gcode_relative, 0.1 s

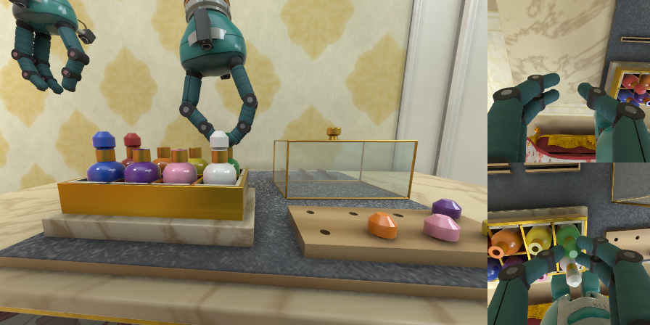R 416 59 924, 0 -10 -99, 1 -99 10, 12, tips 0 -13 144, 12 17 146, -12 15 146. L 465 373 1021, 1 -1 -100, 0 -100 1, 22, tips 0 20 145, 12 -19 146, -12 -19 147. Base. Head 5 8. Camera 181 8 917, 99 9 -14, 9 -100 0

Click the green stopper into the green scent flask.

T1 G91 G1 X0.0 Y0.0 Z0.0 A0.0 B0.0 C0.0 S15.1
T1 M100 (thumb) 0.0 -2.3 0.4
T1 M100 (index) 0.0 2.5 0.2
T1 M100 (middle) 0.0 2.4 0.3
T2 G91 G1 X0.0 Y0.0 Z0.0 A0.0 B0.0 C0.0 S22.2
